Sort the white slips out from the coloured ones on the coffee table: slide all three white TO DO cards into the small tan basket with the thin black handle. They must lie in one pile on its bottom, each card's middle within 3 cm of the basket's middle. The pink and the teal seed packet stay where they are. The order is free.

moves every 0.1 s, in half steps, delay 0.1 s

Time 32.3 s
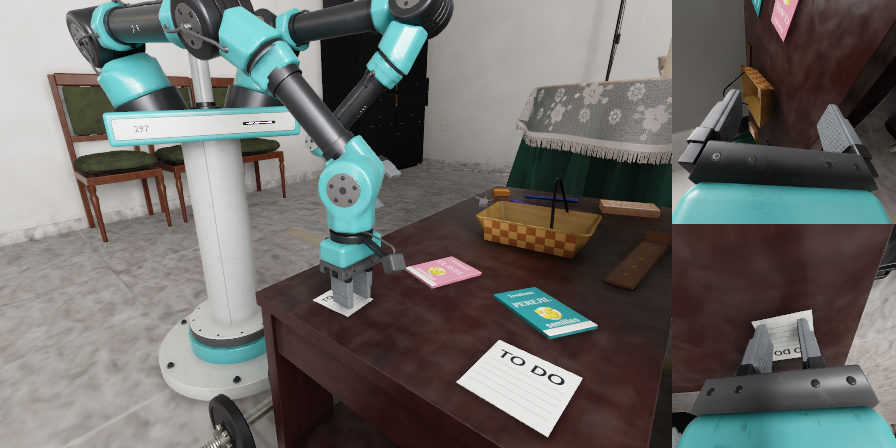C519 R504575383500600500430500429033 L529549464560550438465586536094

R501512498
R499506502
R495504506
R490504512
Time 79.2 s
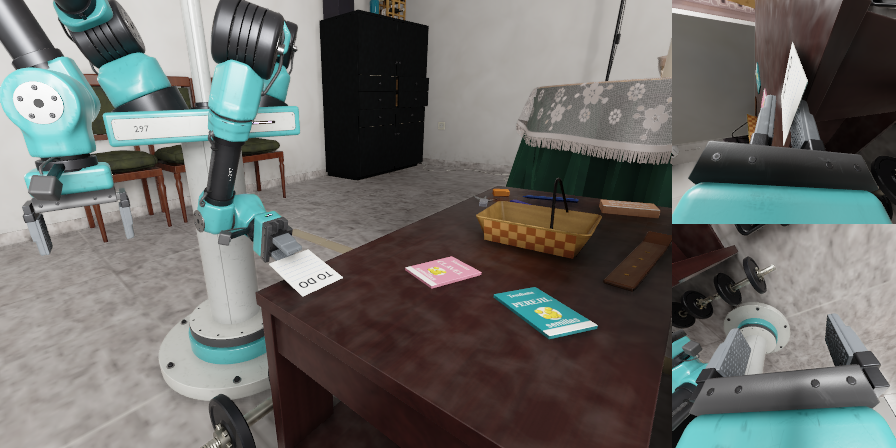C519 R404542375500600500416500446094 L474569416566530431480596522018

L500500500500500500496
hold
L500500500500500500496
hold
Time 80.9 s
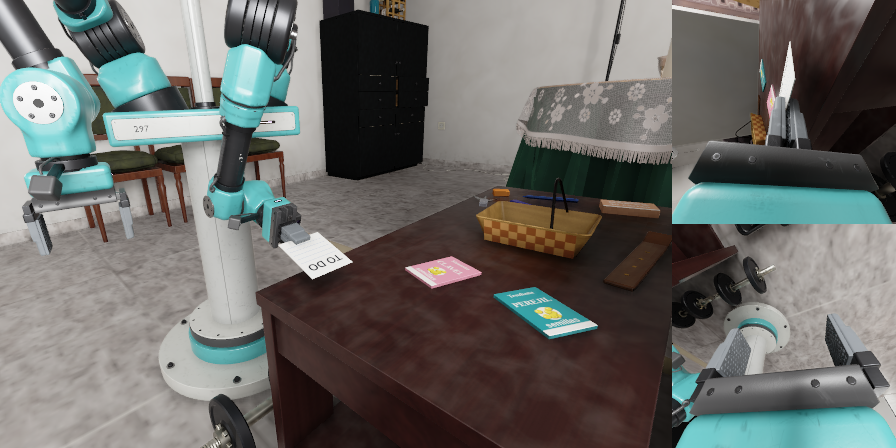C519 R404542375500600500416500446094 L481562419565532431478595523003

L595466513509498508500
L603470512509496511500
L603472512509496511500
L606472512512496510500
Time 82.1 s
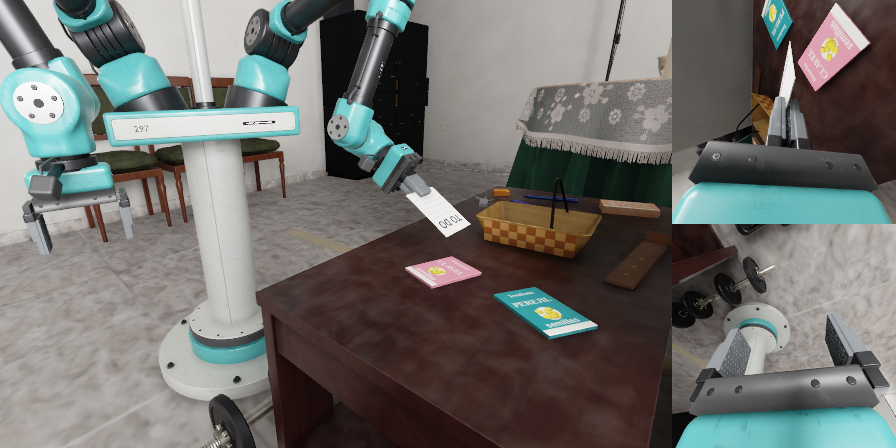C519 R404542375500600500416500446094 L546542427559559444457581540003

L603472515511496509500
L598478527508498509500
L592484537508498509500
L589490553506498508500
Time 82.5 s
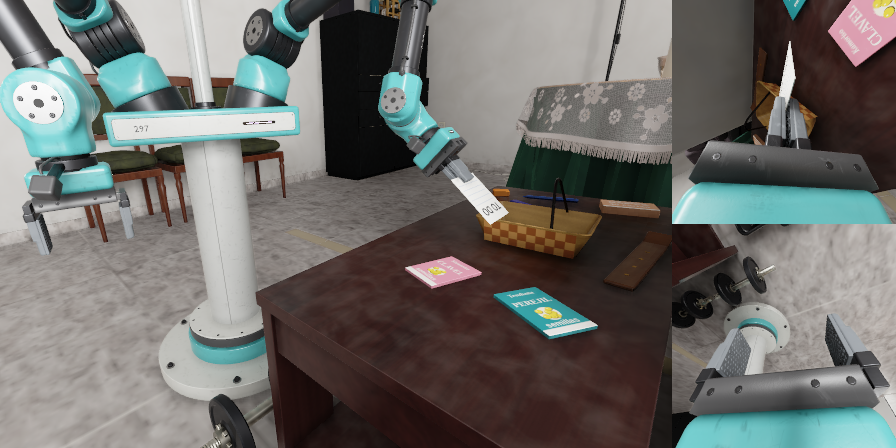C519 R404542375500600500416500446094 L568536431555567450451574545003

L585494563506500508500
L583498569508500507500
L579502568506500505500
L569510557503500505500
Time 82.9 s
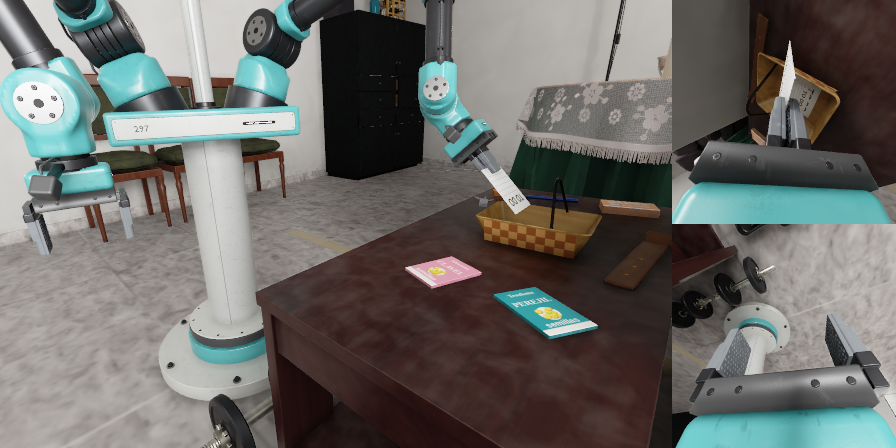C519 R404542375500600500416500446094 L587534444551573454446569549003

L563518546503500505500
L550526528505500504500
L536530513
L522526506502500501500
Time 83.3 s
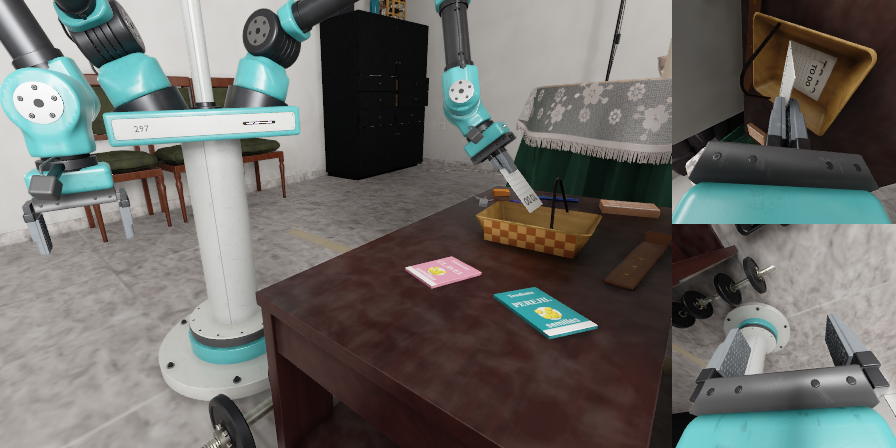C519 R404542375500600500416500446094 L601538454548576456444565551003

L513516503
hold
hold
L501500498
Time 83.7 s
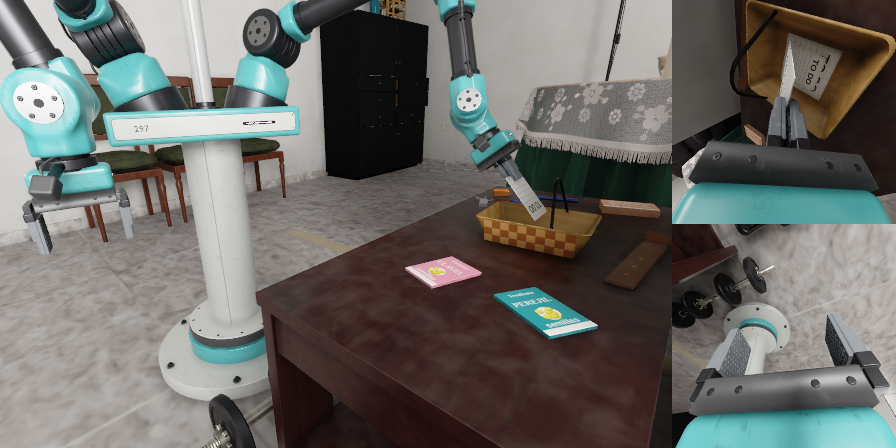C519 R405542375500600500416500446094 L604542455548576457443564551003

hold
hold
L503506497
L507514492
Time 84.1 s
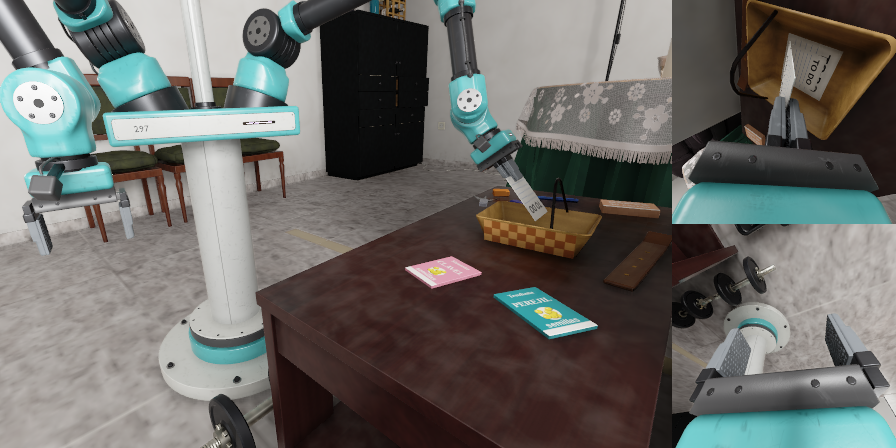C519 R404542375500600500416500446094 L604542455548576457443564551003

L515524486
L520532483500498500500
L521536481
L521536479
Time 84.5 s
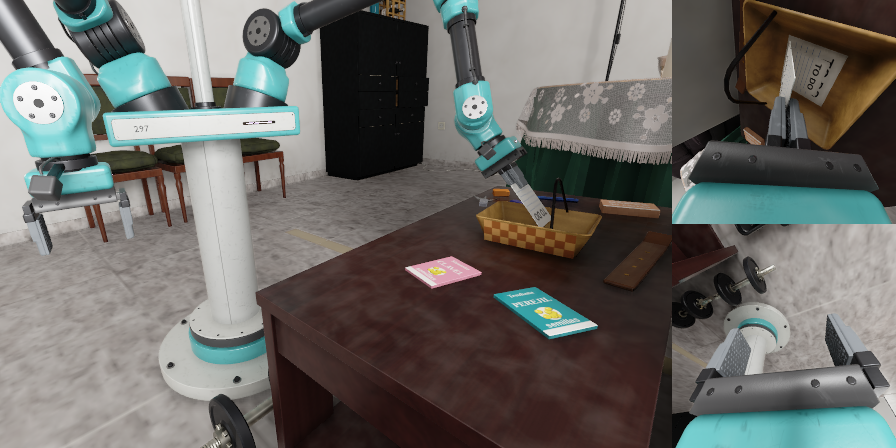C519 R404542375500600500416500446094 L607547452548577457443564551003

L519530482
L516526485
L512518489
L509516492
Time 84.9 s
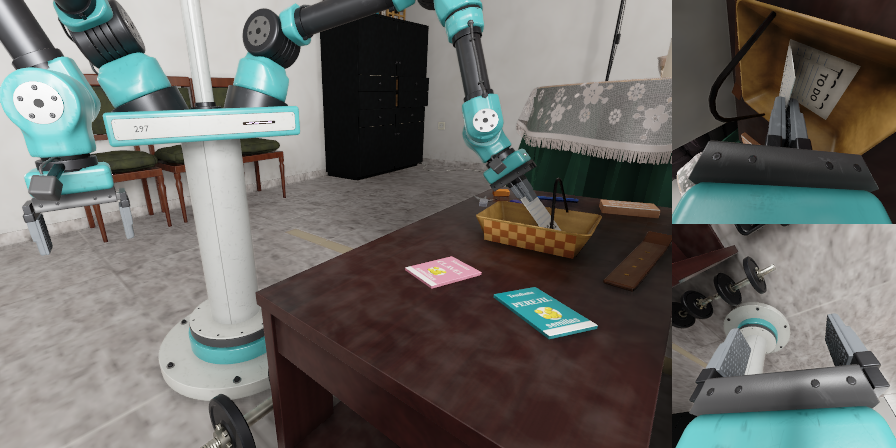C519 R404542375500600500416500446094 L611553448548576457443564551003

L508510494
L504508495
L501504498
L500502500500500500540
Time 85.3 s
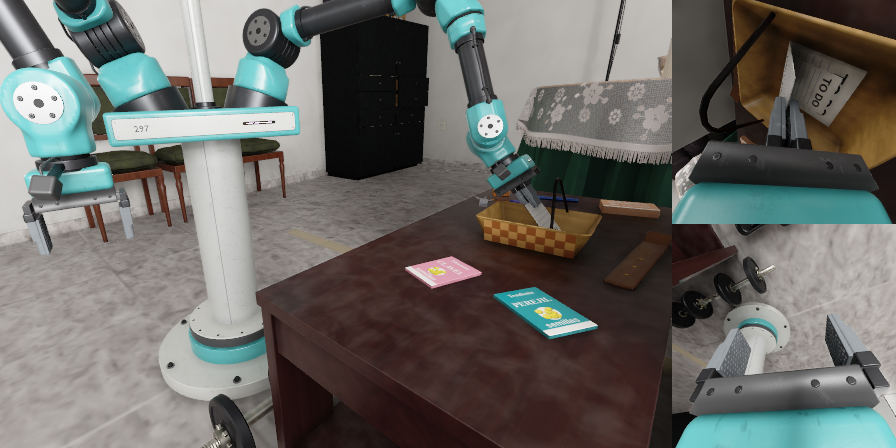C519 R404542375500600500416500446094 L613556447548576457443564551003

L500500500500500500540
L500500500500500500540
L500500500500500500540
L500500500500500500540
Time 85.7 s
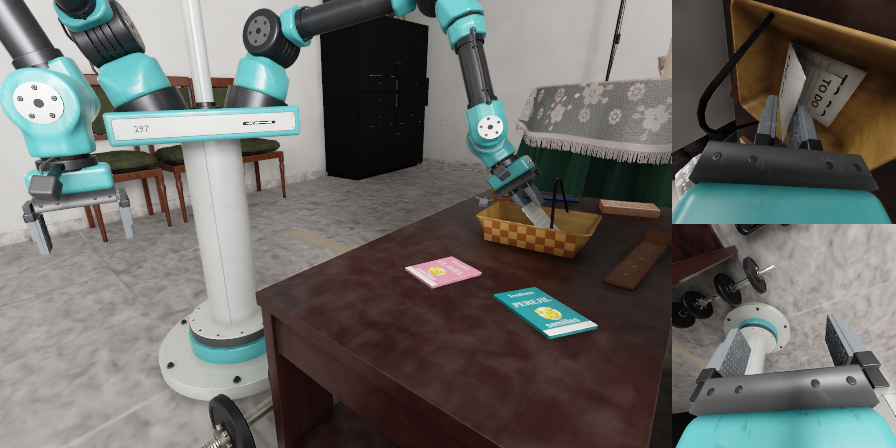C519 R404542375500600500416500446094 L613556447548576457443564551023

L500500500500500500538
hold
hold
hold
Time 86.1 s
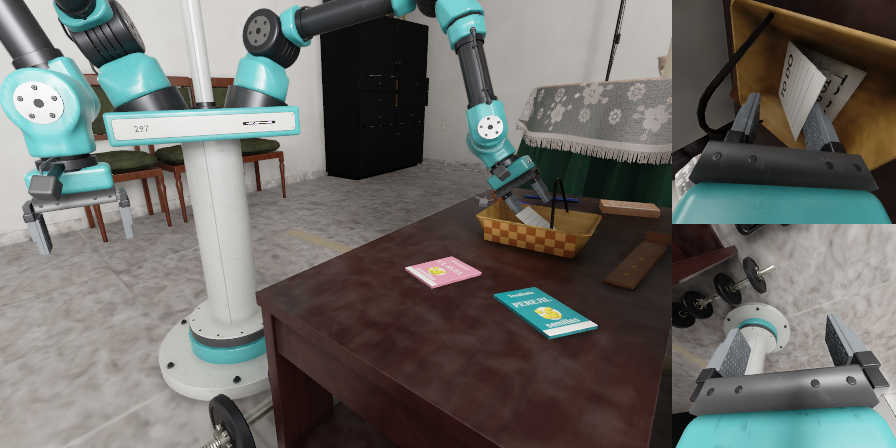C519 R404542375500600500416500446094 L613556447548577457443564551059

hold
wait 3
L499504502
L497510503502500501500
L496516505503500503500
